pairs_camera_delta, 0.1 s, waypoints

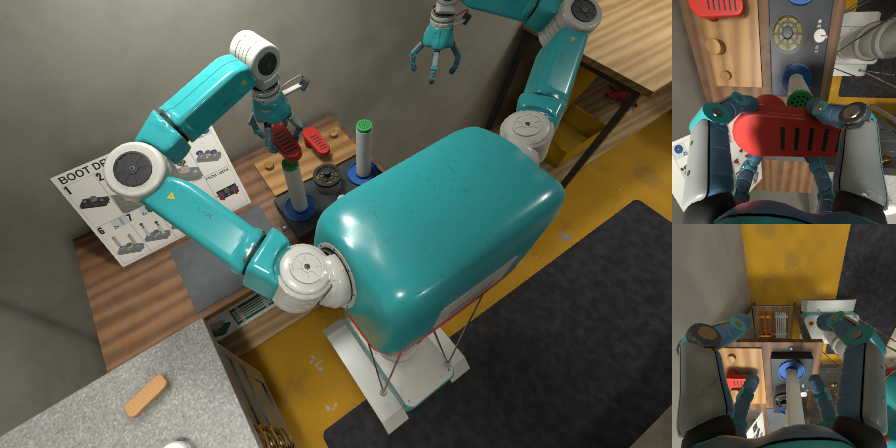R 271 -435 974, 6 52 85, -21 84 -50, 87, tips 0 -50 123, 50 0 123, 0 50 123, -50 0 123. L -134 -208 824, 6 46 89, 98 15 -14, 66, tips 0 39 122, 41 0 123, 0 -41 122, -39 0 123. Base. Camera 914, -6 -53 -85

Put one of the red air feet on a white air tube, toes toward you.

R: position x=+0 y=+0 z=+0 rotation rx=-0.3 ry=-0.2 rz=+0.7 grip=+1 thumb thumb_x=+0 thumb_y=+0 thumb_z=+0 index index_x=+0 index_y=+0 index_z=+0 middle middle_x=+0 middle_y=+0 middle_z=+0 ring ring_x=+0 ring_y=+0 ring_z=+0 | L: position x=+0 y=-1 z=+0 rotation rx=-0.1 ry=+0.1 rz=+0.0 grip=-15 thumb thumb_x=+0 thumb_y=-31 thumb_z=-13 index index_x=-44 index_y=+0 index_z=-20 middle middle_x=+0 middle_y=+44 middle_z=-20 ring ring_x=+43 ring_y=+0 ring_z=-22 | base forward=+0 left=+0 turn_left=+0.1
